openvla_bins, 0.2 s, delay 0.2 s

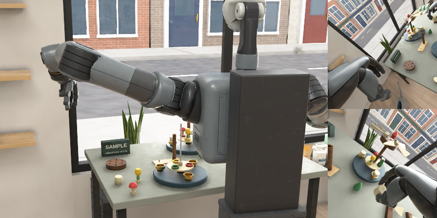R 236 104 1857, -1 97 25, -27 -24 93, 22, tips 17 28 123, 25 67 125, 6 66 124, -13 42 56. L -351 -19 1559, 0 97 24, -10 24 -97, 48, tips 17 -15 124, 26 -79 125, 6 -79 125, -13 -40 67. Base. Camera 670, 1 -97 -24

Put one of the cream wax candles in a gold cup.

103 134 96 128 116 126 20 128 128 128 128 128 128 128 128 128 128 128 128 128 128 128 128 128 128 127 128 128 128 128 128 128 128 128 128 128 128 128 128 128 128
